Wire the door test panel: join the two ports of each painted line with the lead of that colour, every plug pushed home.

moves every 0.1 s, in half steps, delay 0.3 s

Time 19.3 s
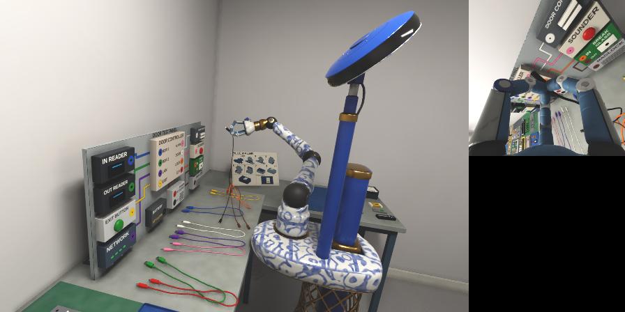C513 R496545622404526508526597498001t500492630i508501634m492501634e612571575

R504388508507542520500e506396426
R502386504509542520500e491388410
R502386502509538518500e475390405
R500388500507526512500e461420438
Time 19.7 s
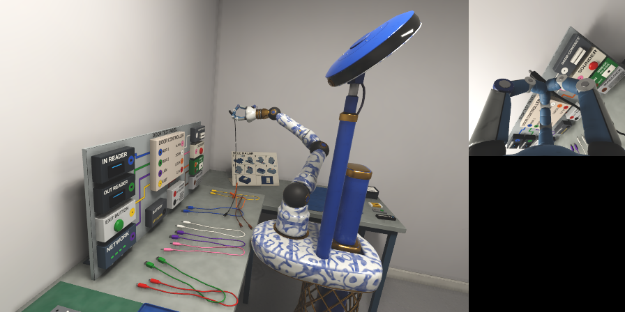C513 R497520626408511538510599496001t500492630i508501634m492501634e615552562

R500394502504512506500e455456478
R500410504
R500428502
R500448500
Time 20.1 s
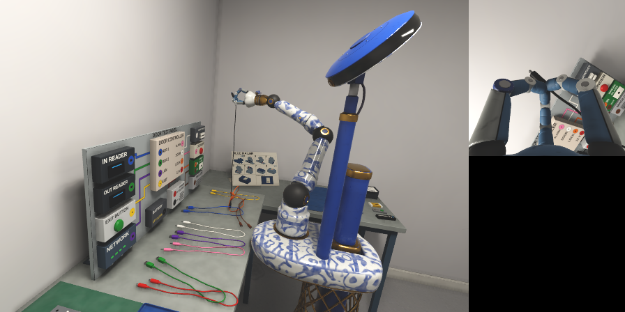C513 R498496626416501555501600499001t500492630i508501634m492501634e607536550

R500470500
R500486500
hold
hold
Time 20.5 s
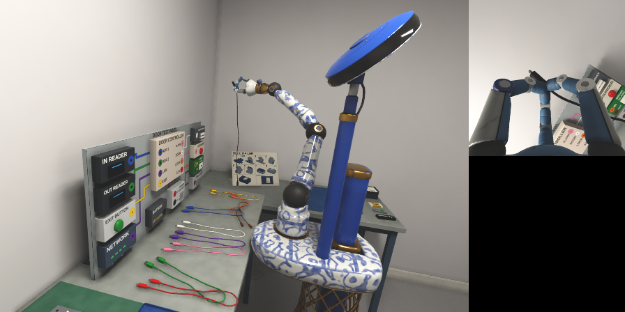C513 R498484626416501555501600500001t500492630i508501634m492501634e600534552

hold
hold
hold
hold
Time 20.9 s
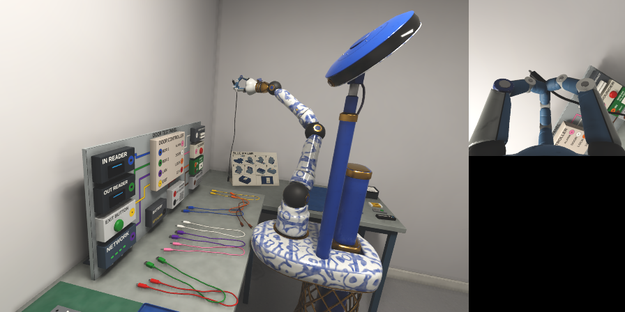C513 R497484626416500555500600500001t500492630i508501634m492501634e600534551

hold
hold
Rt500513491
hold
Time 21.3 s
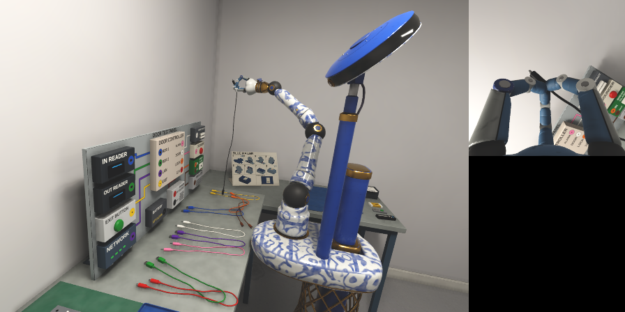C513 R498484626416500555500600500001t500492630i508501634m492501634e600534551

hold
hold
hold
hold
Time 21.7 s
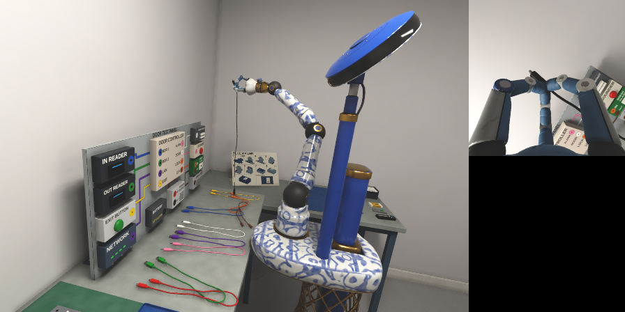C513 R498484626416500555500600500000t500492630i508501635m492502634e600534551

hold
hold
hold
hold
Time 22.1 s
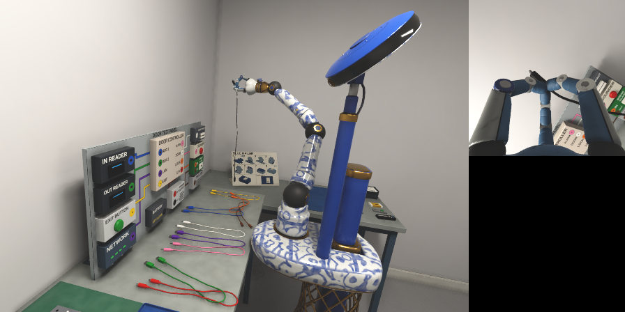C513 R498484626416500555500600500000t500492630i508501635m492502634e600534551

hold
hold
hold
hold
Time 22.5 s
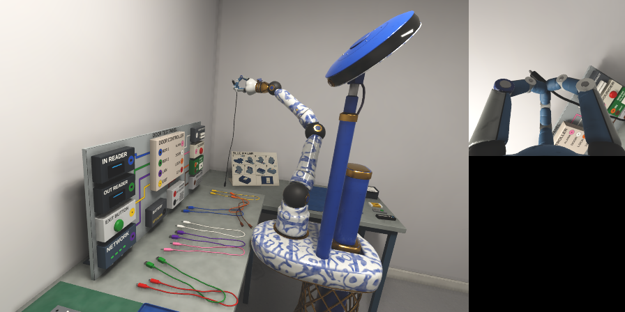C513 R497484626416500555500600500000t500492631i508501635m492502634e600534551

hold
hold
hold
hold
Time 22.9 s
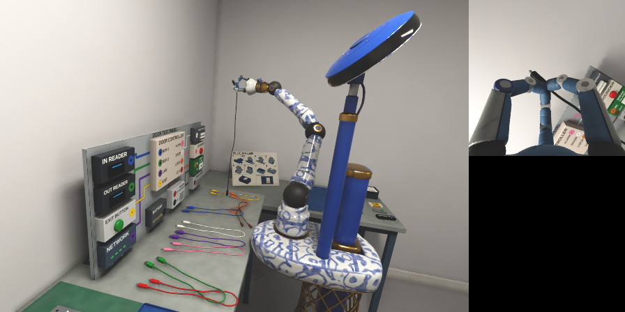C513 R498484626416500555500600500000t500492631i508501635m492502634e600534551

Rt500513490i474489475
hold
hold
hold
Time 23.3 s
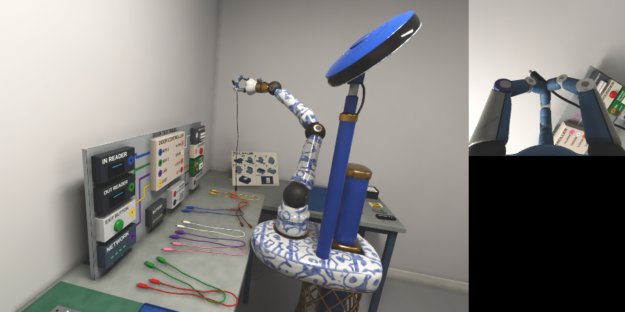C513 R498484626416500555500600500000t500492631i508501635m492502634e600534551

hold
hold
hold
hold
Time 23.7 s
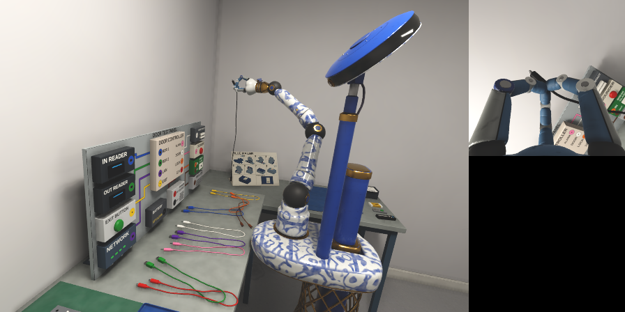C513 R497484626416500555500600500000t500492631i508501635m492502634e600534551

hold
hold
hold
hold
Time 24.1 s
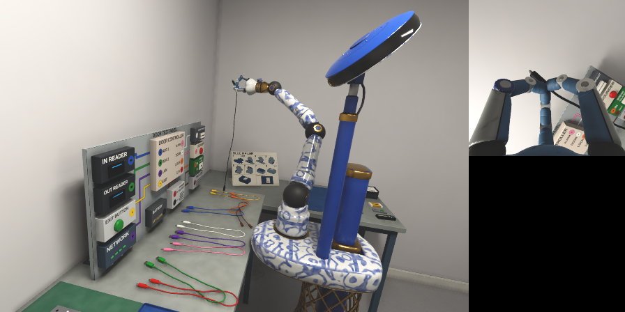C513 R497484626416500555500600500000t500492631i508501635m492502634e600534551

hold
hold
hold
hold
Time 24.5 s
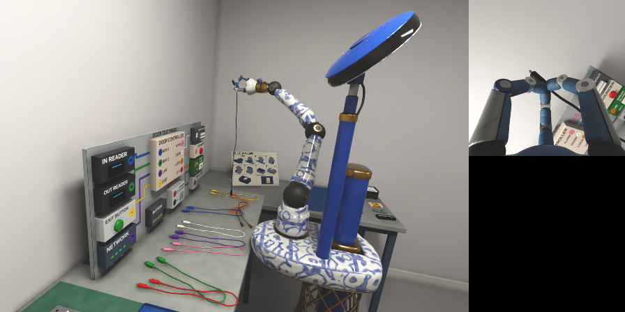C513 R498484626416500555500600500000t500492631i508501635m492502634e600534551

hold
hold
hold
Rm525488476
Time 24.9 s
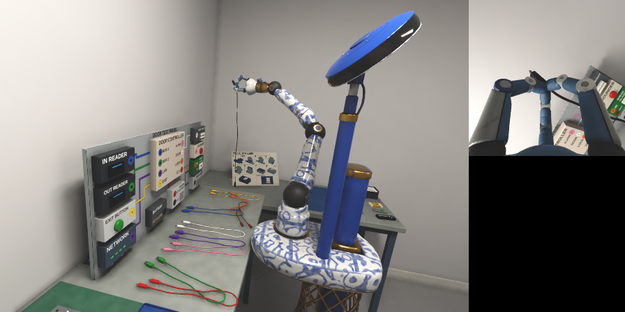C513 R498484626416500555500600500000t500492631i508501635m492502634e600534551

hold
hold
hold
hold
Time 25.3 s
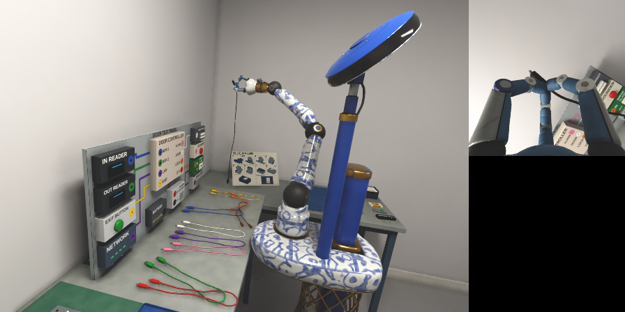C513 R497484626416500555500600500000t500492631i508501635m492502634e600534551

hold
hold
hold
hold
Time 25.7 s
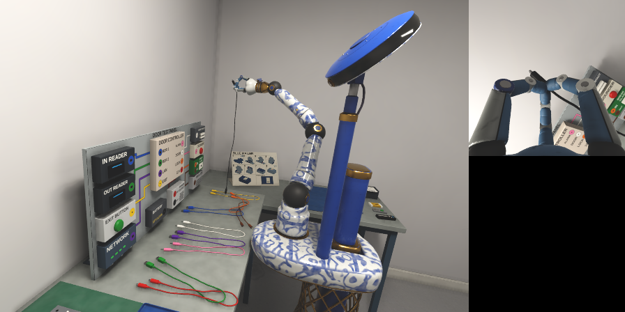C513 R497484626416500555500600500000t500492631i508501635m492502634e600534551

hold
hold
hold
hold
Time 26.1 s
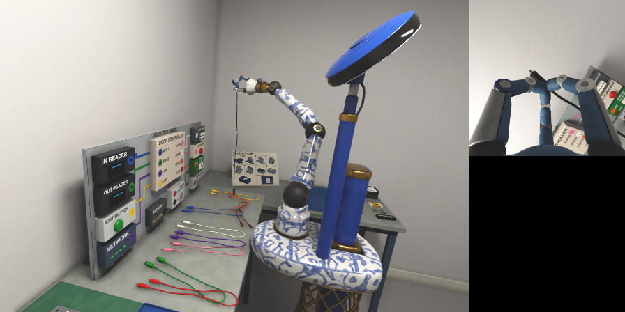C513 R498484626416500555500600500000t500492631i508501635m492502634e600534551

hold
hold
hold
hold
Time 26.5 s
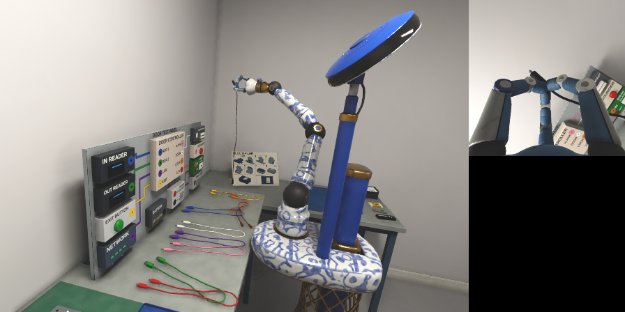C513 R498484626416500555500600500000t500492631i508501635m492502634e600534551

hold
hold
hold
hold
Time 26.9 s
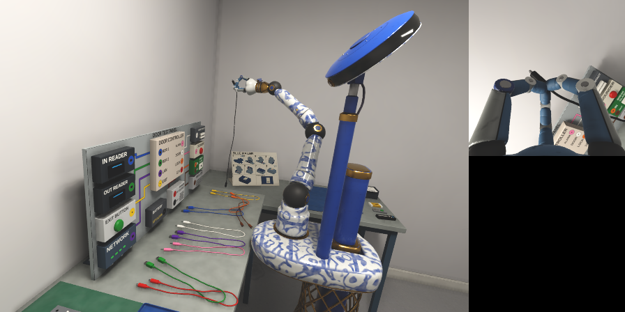C513 R498484626416500555500600500000t500492631i508501635m492502634e600534551

R502500492500496500500
R501502480500492502500
R500504462502488504500
R497506442504482504500
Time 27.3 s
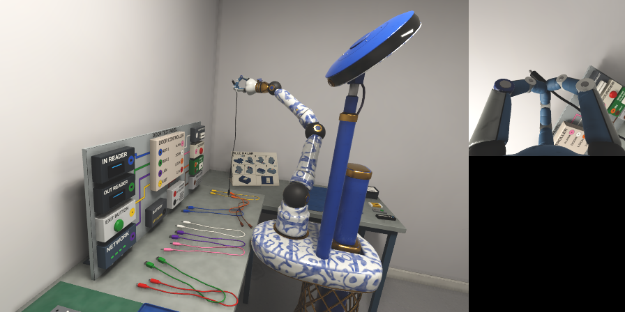C513 R497484626416500554500600500000t500492631i508501635m492502634e600534552

R498506422502474506500
R497508408502466508500e543540518
R497508400502464508500
R496508396502462508500
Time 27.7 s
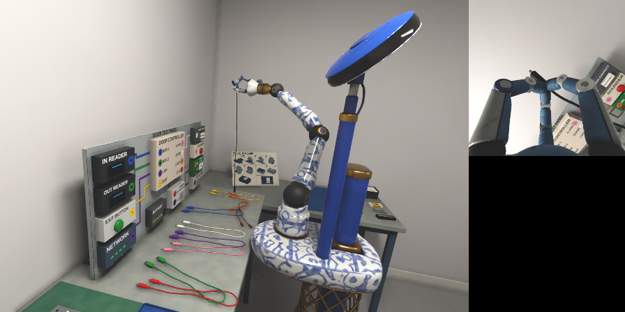C513 R497485613410496543497600501000t500492631i508501635m492502634e608538553

R496508394502462508500
R494506394503462510500
R494506394501462510500
R494506396500462508500e494542538
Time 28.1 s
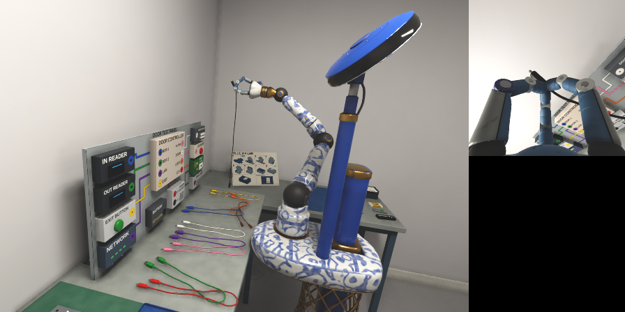C513 R497487591402490518490600502000t500492631i508501635m492502634e615547558

R495506400500462508500e488538537
R493506404500464508500
R493506410498468508500
R493506416498470508500
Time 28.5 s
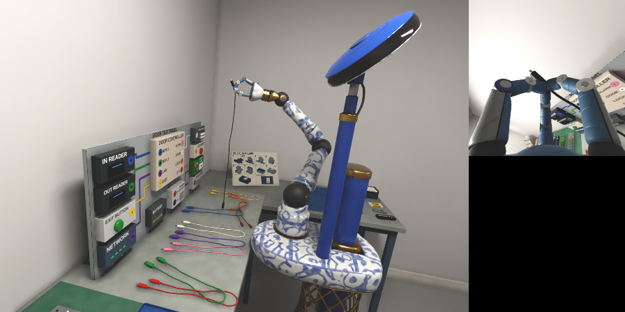C513 R496488567402483492483599499000t500492631i508501635m492502634e615556565

R496506422498472506500
R496508430498472506500
R495516440498474506500t500512491i476490477m524489478e472530530
R496524458498478504500t500512490i475489476m525489477e473534527
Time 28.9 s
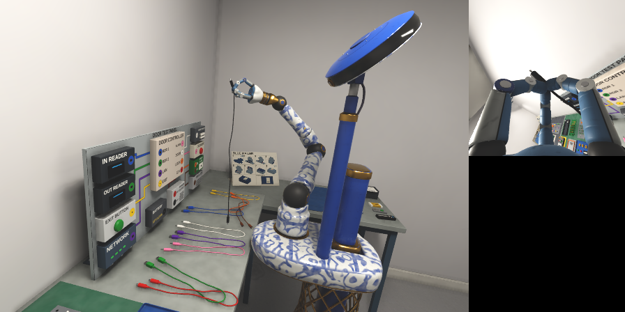C513 R495489549407478472479598494000t500492631i508501635m492502634e610562571

R500528496498484502500t500513490i474489475m525488476e474546531
R502528534500490502500t500510492i478491480m522490481e476548529
R501530554t500509493i479492482m520491483e481548525
R501528556
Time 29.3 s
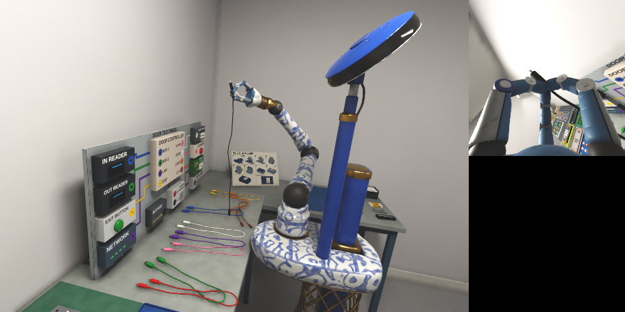C513 R495494540413474458477597489000t500492631i508501635m492502634e604570578

R501528558t500510493i478491481m521491482
R503530562t500509493i479492482m520491483
R504532566
R504534568
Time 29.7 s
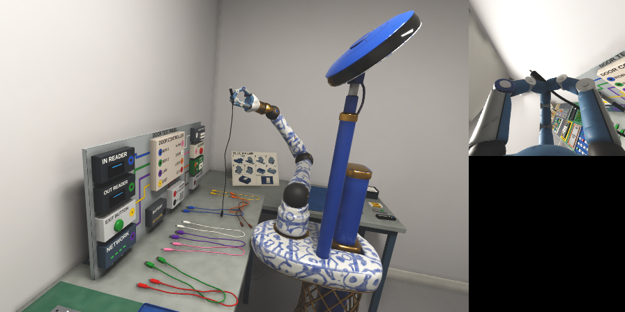C513 R496500552414474456476597489000t500492631i508501635m492502635e601580582

R502536572
R504538578t500510493i478491481m521491482e490534507
R505540582502504494500
R505540586503506490500t500509493i479492482m520491483
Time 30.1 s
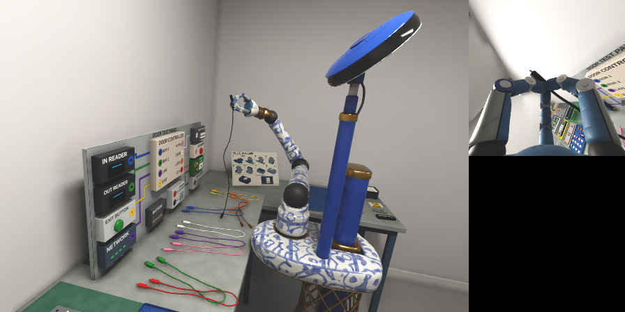C513 R496507567414474456476596489000t500492631i508501635m492502635e597590585

R507542590505508486500t500511492i477491480m522490481
R505548596507512484500t500512490i475490477m524489478
R505554598509514481500t500514489i474489474m526488475
R505566592509514479500
